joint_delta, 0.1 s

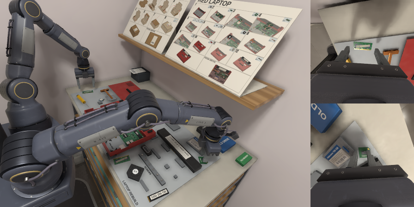R joints 12 63 -14 38 -5 73 16, 650 -386 27, 3 2 -100, -54 -84 -3, 27. L joints 20 20 -9 106 -20 46 62, 388 410 51, 0 0 -100, 98 -21 0, 77. Torso joints 458. Base. Camera 134 -632 620, 53 64 -55, 81 -58 10

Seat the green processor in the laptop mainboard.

R501509493502493496505497 L498499500500499502502500 B500500500
